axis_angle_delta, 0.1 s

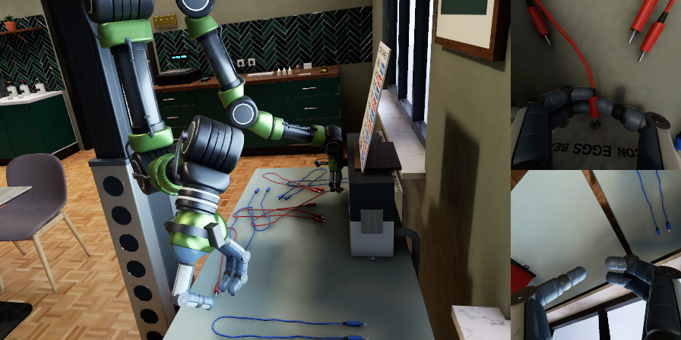R 321 -537 298, 15 -6 -99, 47 88 2, 24, tips 0 -21 129, 12 20 130, -12 20 131. L 476 406 32, 1 -12 -99, 17 98 -11, 4, tips 0 8 127, 12 -13 130, -12 -13 132. Base. Camera 513 -962 679, -24 90 -36, 97 21 -11

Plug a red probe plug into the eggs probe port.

right position: -0.1 0.0 0.0; gripper: 2.5; thumb: 0.0 0.0 0.1; index: 0.0 0.0 0.0; middle: 0.0 0.0 0.0
left position: 1.0 -0.1 0.1; rotation: -0.20 0.98 -0.06 0.7; gripper: 0.0; thumb: 0.0 -0.6 -0.4; index: 0.0 0.6 -0.3; middle: 0.0 1.1 -0.6
base: 0.0 0.0 0.0
